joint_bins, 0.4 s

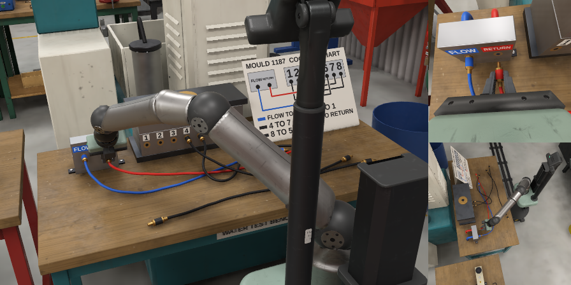R joints -53 45 -17 67 -16 44 52, 634 440 70, 57 0 -82, 0 -100 0, 17. Torso joints 417. Camera -698 524 774, 85 -28 -46, -32 -95 -3

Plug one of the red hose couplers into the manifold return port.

129 129 128 126 128 129 128 0 128
